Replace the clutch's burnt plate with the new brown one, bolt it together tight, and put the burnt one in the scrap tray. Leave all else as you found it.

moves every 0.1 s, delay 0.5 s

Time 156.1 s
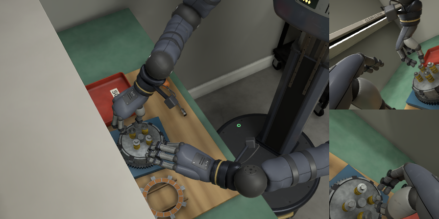C556 R476749406501600499407500463019t515530624i524564625m506564625r490540566l478539560e519726490 L504734371444579526571562467096t515512623i521394624m504394625r487393622l472396602e621711373

R501501500t500502500i500496500m500495500
Rt500499500i500496500m500496500
Ri500496500m500499500
Rt500505499i499499500m500498499r500500499
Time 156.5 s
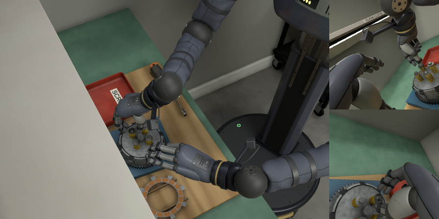C556 R476751406500600499402500521019t515530624i524564625m506563625r490540566l478539560e525726475 L504735371444579526571562467096t515512623i521394624m504394625r487393622l472396602e621711373

Rt501509498i499499499m500497498r500500497l501500498
hold
R500501500500491500500t501508498i500498499m500496499r500500497l501500497
R500501500500480500500t501508498r500500497
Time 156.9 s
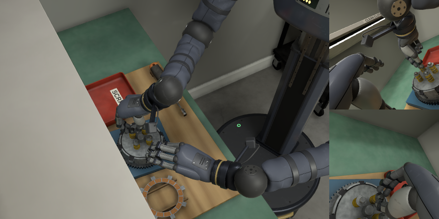C556 R476752406500600500403500524012t515532625i524559625m506559626r490540566l478539560e525726474 L504734371444579526571562467096t515512623i521394624m504394625r487393622l472396602e621711373

R499501500499464500500t500509497i499498499m499495498r500500497l500500498
R499501499500449499500t500510497i499497499m499495498r500500497l500500498e478497549
R499501499500441500500t499511497m500495498l500500498
R499501499500438500500t498511496i500497499m500494497r500501498l500501498
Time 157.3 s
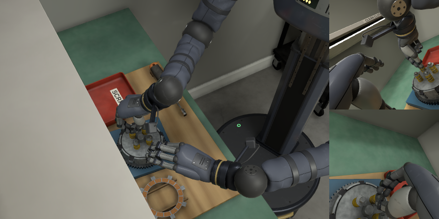C556 R476752406500600500403500522008t515535624i523557625m507558625r490540564l479539558e525726474 L504734371444578526571562467096t515512623i521394624m504394625r487393622l472396602e621711373

R500501499499439500500t496512496i500496499r500501498l501501498
R500502499499442499500
R501502499499445499500t494511496r500501498l500501498
R501501499499447500500
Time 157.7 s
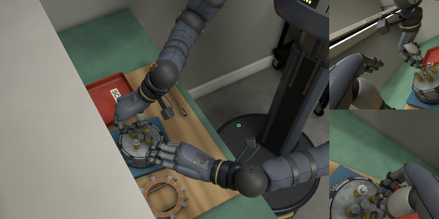C556 R476752406500600501406500465005t519536624i523556624m505557625r490540560l479540555e520726487 L504734371444578526571562467096t515512623i521394624m504394625r487393622l472396602e621711373

R501502499499447500500t494510496e473471491
R501502500500446500500r499501499l500501499e474470479
R500501500500445500500
R500501500500442500500
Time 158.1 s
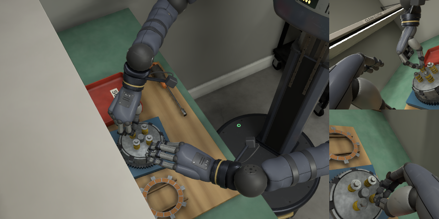C556 R476752406500600501465501406003t522538623i524557624m505556625r490541558l479541553e507717504 L504734371444579526571562467096t515512623i521394624m504394625r487393622l472396602e621711373

R500501501499440500500
R499501501500449499500
R499500501500463500500
R499500501500480500500
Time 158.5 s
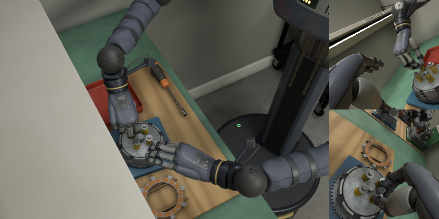C556 R476752406500600501539501408002t525539623i523556624m505556625r490542557l478542551e496705500 L504734371444579526571562467096t515512623i521394624m504394625r487393622l472396602e621712373

hold
hold
R499500501500499501500
hold
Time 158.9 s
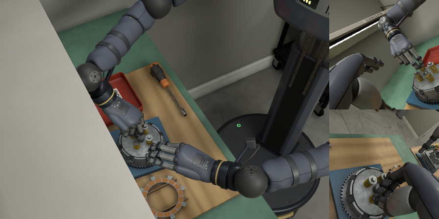C556 R476752406501600500592500461001t526539623i523556624m505555625r490542556l478542551e494698479 L504734371444579526571562467096t515512623i521394624m504394625r487393622l472396602e621711373

R499500501500499501500t492509497r500501499
R499500501500490501500t493505499i499499500m501498499r500500501l501499501
R499500501500479500500t492497501i500504501m501504500r500499504l501499503
R499498501500474500500t491491501i501508501m501508500r500498508l501497506
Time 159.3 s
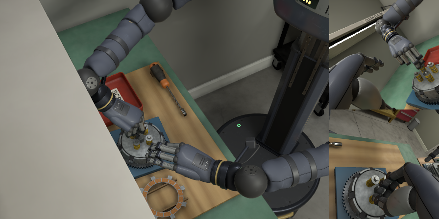C556 R476752406501600500596499471001t526539623i523556624m505555625r490542556l478542551e494696473 L504734371444579526571562467096t515512623i521394624m504394625r487393622l472396602e621711373

R500497500500477501500t490490501i501508501m501507500r500499505l501498506
R500494499500493501500t491491501m501505500
R501492500500513500500t497497500m500502500r500500502l500500502
R500495501500534500500i500500501l500500502
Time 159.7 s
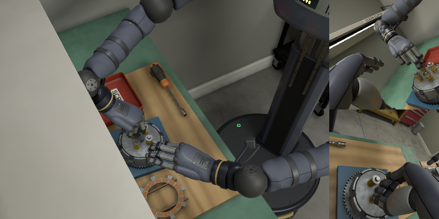C556 R476752406500600500598500481002t526539623i523556624m505556625r490542557l478542552e494695472 L504734371444579526571562467096t515512623i521394624m504394625r487393622l472396602e621711373

R500498501500548500500t501501500i500499500r500500502e492520553
R499500501500554500500i500499500r500500502
R500499501500555500500
R501499500499555500500r500499501
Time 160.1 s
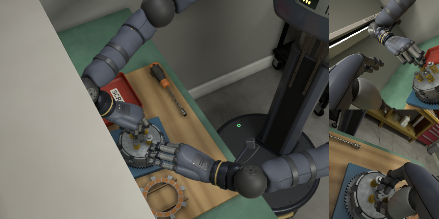C556 R476750406500600500600500501020t514529624i524564625m507564625r490541563l479539558e496691463 L504735371444578526571562467096t515512623i521394624m504394625r487393622l472396602e621711373

R501499499499554500500
R502500499499554500500e514519537
R502500499499554500500e528535521
R501500499499554500500e534538508
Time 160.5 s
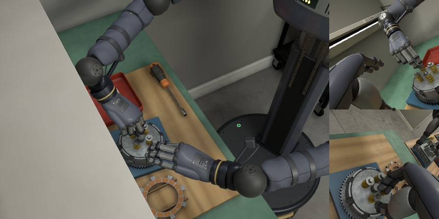C556 R476749406499600501578501438019t515530624i524564625m506564625r490541566l479539560e493698483 L504734371444579526571562467096t515512623i521394624m504394625r487393622l472396602e621711373

R500500500500554500500
R500500500500555501500
R500500500500555501500
R500500499500556500500
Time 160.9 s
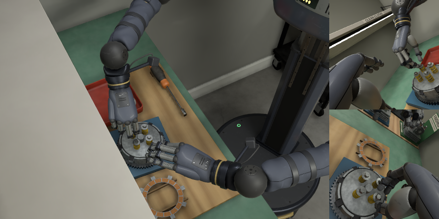C556 R476749406500600501511501401019t515530624i524564625m506564625r490540566l479539560e496705502 L504734371444579526571562467096t515512623i521394624m504394625r487393622l472396602e621711373

R500500499501556500500
R500501499501555500500
R501501499501554500500
R502504499502541500500
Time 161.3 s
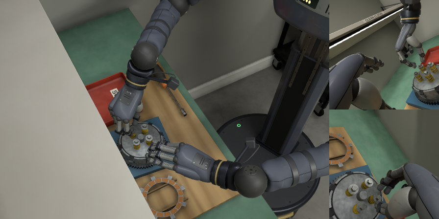C556 R476749406500600500437500423019t515530624i524564625m506564625r490540566l479539560e508718503 L504734371444579526571562467096t515512623i521394624m504394625r487393622l472396602e621711373

R502509500502523500500t500501500i500498500m500499500e505498478
R501509501501510500500t500504500i500495500m500496500e499498494
Rt500504500i500495500
Rt500504500i500495500m500496500
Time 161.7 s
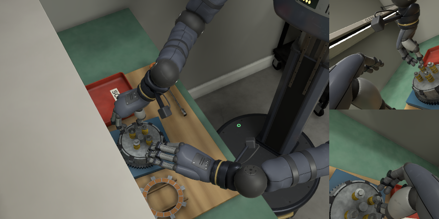C556 R476749406500600499400500492019t515530624i524564625m506564625r490540566l479539560e520726486 L504734371444579526571562467096t515512623i521394624m504394625r487393622l472396602e621711373

Rt500499500i500496500m500496500
Ri500499500m500496501
Rt500505499i499497499m500500499
Rt501510497i499495498m500498498r500501498l500500498
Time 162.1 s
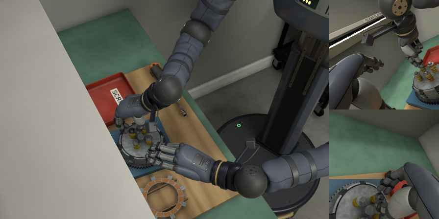C556 R476752406500600499403500523015t515532624i524560626m506562625r490540566l479539560e524726475 L504734371444579526571562467096t515512623i521394624m504394625r487393622l472396602e621712373

Rt501509498r500500497
R500501500500492500500t501508498r500500497l501500497
R500501500500480500500t501508498i499496499m500497499r500500497
R499501500500464500500t501509498i499495499r500500497l501501498
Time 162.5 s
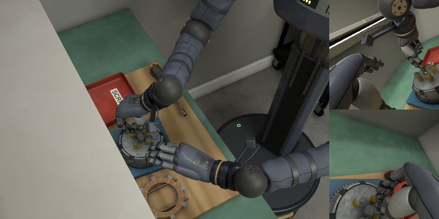C556 R476752406500600500403500523012t515531624i524558626m506558626r490540566l479539560e524725475 L504734371444579526571562467096t515512623i521394624m504394625r487393622l472396602e621711373

R499501500500449500500i499495498r500500497l500500498e478496548
R500501500500441500500i499495498m500496498r500500497l500500498
R500501500500439500500t499510497i499495498m500495498l500500498
R500502501500440500500t497511496m500494497r500501498l500501498
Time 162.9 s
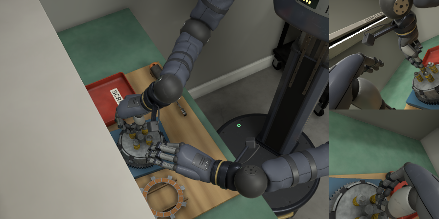C556 R476752406500600500401500515007t515536624i524556625m506559625r490540563l479539557e524726476 L504734371444578526571562467096t515512623i521394624m504394625r487393622l472396602e621711373

R499502501499442500500t496512496m500493497r500501498l500501498
R499501501499444499500i499495498
R499501500499447499500
R500502500499448500500t495511496m500494497r500501499l500501499e472467492
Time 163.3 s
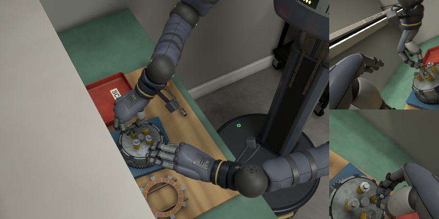C556 R476752406500600501416501445005t519537624i524555625m506559625r490540560l479540554e516724493 L504734371444578526571562467096t515512623i521394624m504394625r487393622l472396602e621712373

R499501501499448500500
R498501501500447500500
R498501501500443500500r499501499l500500499
R498501501500441500500
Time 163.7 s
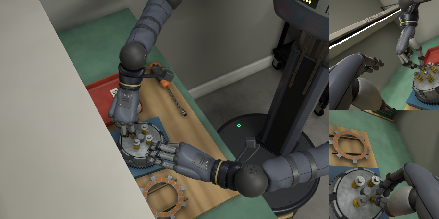C556 R476752406500600501484501401003t522538624i524555625m506558625r490541558l478541552e503713505 L504734371444579526571562467096t515512623i521394624m504394625r487393622l472396602e621712373

R497500500499449500500
R497500500500462500500
R497499500500478500500t489502500i499497500m500498500
Rt488499500i500498500r500500501l501500502
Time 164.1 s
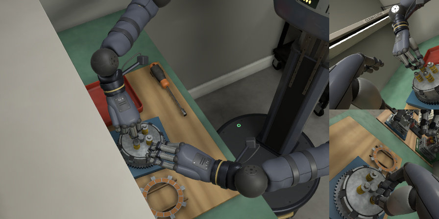C556 R477752406500600501556501417000t526540623i523553624m506557624r490542557l478542552e495703497 L504734371444578526571562467096t515512623i521394624m504394625r487393622l472396602e621711373

Rt488501500i499497499r500500502l501499502
R497500499500499501500t489502500m500496499
Rt489504499i499496498m500496498
R499501500500500500500
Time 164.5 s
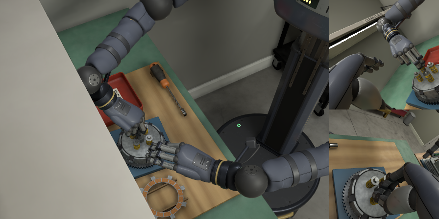C556 R477752406500600500595500468000t528544622i523554624m506556624r489542556l478542551e494697476 L504734371444578526571562467096t515512623i521394624m504394625r487393622l472396602e621711373

Rt489506498i499495499m500495498r500500499l500501499
hold
Rt489507497i499495498m500494497r500501498
R500500500500500500500
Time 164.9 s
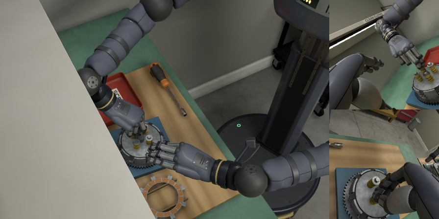C556 R477752406501600500596500471000t528543622i523554625m506557625r490542558l478541553e494696474 L504734371444578526571562467096t515512623i521394624m504394625r487393622l472396602e621711373

hold
hold
hold
hold
R500500500
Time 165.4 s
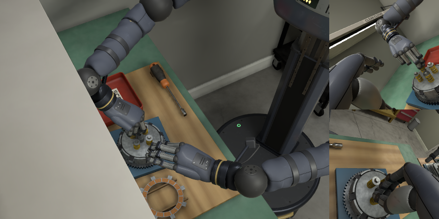C556 R477752406501600500596499471000t527543622i523553625m505556625r490543557l478542552e494696474 L504734371444578526571562467096t515512623i521394624m504394625r487393622l472396602e621711373

hold
Rt489507497
Rt490507498i499496499r500500499l500500499
R500500500500496500500t492506498i499497499m500495498
R498500499500485501500t493500500i500501500m501499499r500499502l500500501
R497500499500476501500t491491501i501508500m501504500r500498507l501498505
R497498499500474501500t491485503i501511501m501508501r500499506l501498507
R498495499500481500500t490486502i501510501r500499504l501498506
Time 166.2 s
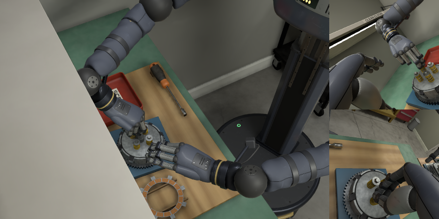C556 R477752406501600500596499471000t527543622i523553624m505556624r490543557l478542552e494696474 L504734371444579526571562467096t515512623i521394624m504394625r487393622l472396602e621711373

R499493499500500500500t492491501i500505501r500500502l501499504
R500493501500522500500t496498500i500501500r500500502l500500502
R500496502500541500500t498501500i500499500r500500502l500500501
R500499502500552500500r500500502
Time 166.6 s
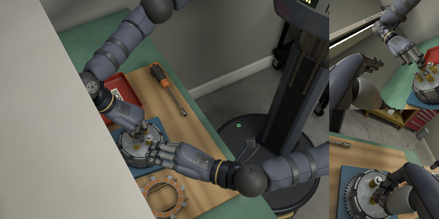C556 R477752406500600500599500489001t526541622i523556625m506558625r490542559l478541553e495693468 L504734371444579526571562467096t515512623i521394624m504394625r487393622l472396602e621711373

R500500501500557500500e498521563
R500499500499558500500r500499501
R501499500499557500500
R502499500499555500500e515522541
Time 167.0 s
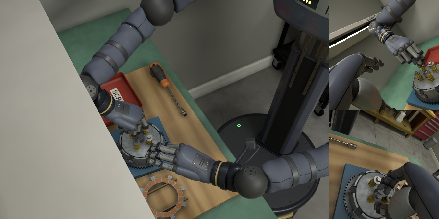C556 R476750406500600500600500491022t515528624i524565626m506564625r490541564l479539559e495692467 L504735371444578526571562467096t515512623i521394624m504394625r487393622l472396602e621711373

R502499499499554500500e529536524
R501500499499554500500e533537512
R500501500500555500500
R500501500500554500500
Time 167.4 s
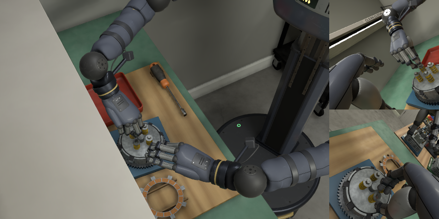C556 R476749406499600501563501423020t515529624i524564626m506564625r490541566l478539559e493701492 L504734371444579526571562467096t515512623i521394624m504394625r487393622l472396602e621711373

R500505499500540501500
R500510499500522501500t500503500i500496500m500496500
R500509500t500505500i500494500m500495500
R500504500500502500500i500494500m500495500
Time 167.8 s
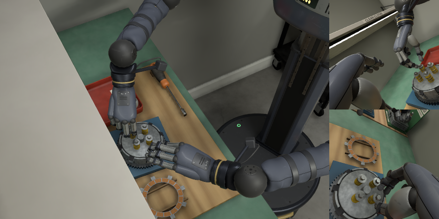C556 R476749406500600500489500401020t515529624i524564626m506564625r490540566l478539559e503713504 L504734371444579526571562467096t515512623i521394624m504394625r487393622l472396602e621711373

Rt501500500
Rt501504499i499498499m500499499
Rt501507498i499498498m500498498r500501498l501500498
R500501500501503500500t500508498i499496498m500496498r500500497
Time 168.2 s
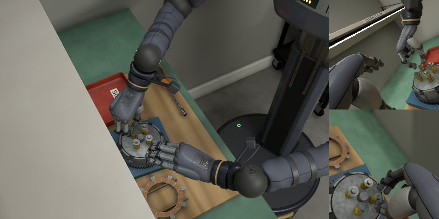C556 R476751406500600500437500423019t515530624i524563626m506563625r490540566l478539559e511720501 L504734371444579526571562467096t515512623i521394624m504394625r487393622l472396602e621711373

R500501500501522500500m500497499r500500497l501500497
R500501500500545500500r500500497
R500501500500558500500l500501498
R500501500501560500500r500501498
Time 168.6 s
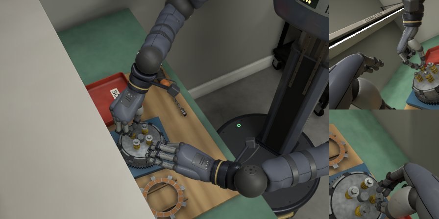C556 R476752406500600499435500424011t515532624i524559626m506559625r490540566l478539559e512721501 L504734371444579526571562467096t515512623i521394624m504394625r487393622l472396602e621711373

R501501499501550501500t502507498i500498500l500501499
R501501499501535501500t502508498i500498500m499496499r500501498l500501499
R500501500500510500500t503509497i499497499m499495498r500501498l500501498
R500501500500485500500i499496499m499494498r500501498
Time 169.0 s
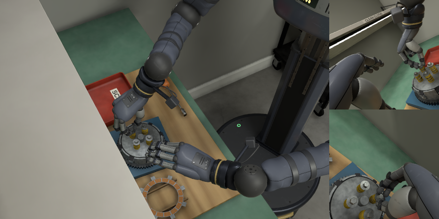C556 R476752406501600499409500457008t514534624i523556624m507558625r490540562l479539556e517725495 L504734371444579526571562467096t515512623i521394624m504394625r487393622l472396602e621711373

R500501500500462500500t503510497m500494497r500501498l500500498
R500501500500447500500t503511496i499495498m500494497r500501498l500500498e476497549
R500502500500440500500
R500502500500439500500
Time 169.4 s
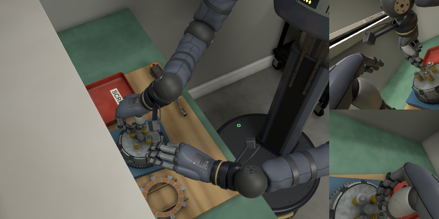C556 R476752406500600500402500518006t513536623i523555625m506558625r490541560l478541555e527727476 L504734371444579526571562467096t515512623i521394624m504394625r487393622l472396602e621711373

R500502500500440500500t501511497m500494497r500501499l500501499
R501502500500441500500
R500502500500443499500
R500502500500445499500
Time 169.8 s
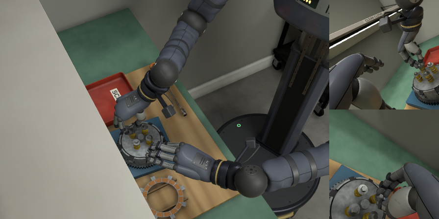C556 R476752406500600500408500461005t514536623i523555624m506557625r490542558l478541552e522727488 L504734371444578526571562467096t515512623i521394624m504394625r487393622l472396602e621711373

R501502500500445499500e473470486
R500502501500443499500e475470474
R499502501500442499500
R500502500500440500500
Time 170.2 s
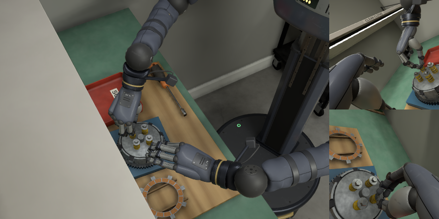C556 R476752406499600500470500405005t514537623i523556624m506558625r490543557l478542551e508717504 L504734371444579526571562467096t515512623i521394624m504394625r487393622l472396602e621711373

R500502500499444500500
R500501500500456499500
R500501501500472499500
R500501501500487500500
